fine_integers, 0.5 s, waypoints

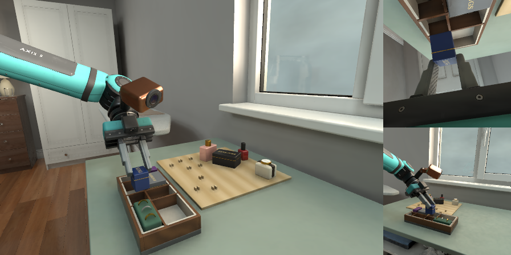R 677 -9 110, 17 -71 -68, 97 24 0, 31. Camera 685 -452 297, 24 94 -23, 97 -26 -3
67727,-864,11026,14951,18980,-6488,3085

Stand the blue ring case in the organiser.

67144,-1107,9514,15135,18989,-6554,2196
